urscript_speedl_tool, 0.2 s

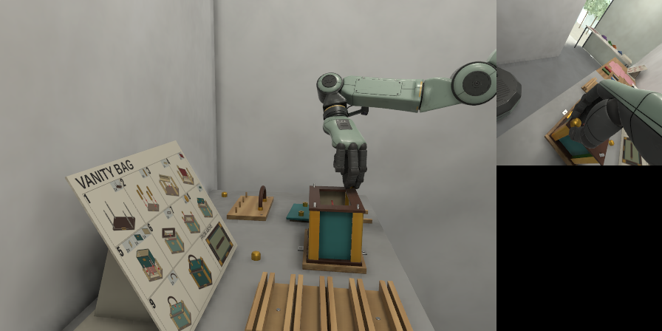R 258 216 949, 0 100 0, 10 0 -99, 17, tips 20 34 149, 31 70 150, 8 70 150, -13 49 80. Base. Camera 373, 0 18 98, 100 1 0

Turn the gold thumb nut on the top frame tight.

speedl(in_tool([0.000, 0.000, 0.000, 0.00, 0.00, 0.00]), a=5)
rq_move(255)
set_thumb([0.002, 0.049, -0.010])
set_index([-0.004, -0.014, -0.008])
set_middle([0.000, -0.010, -0.008])
set_ring([0.000, 0.000, -0.011])
set_base([0.000, 0.000, 0.00])
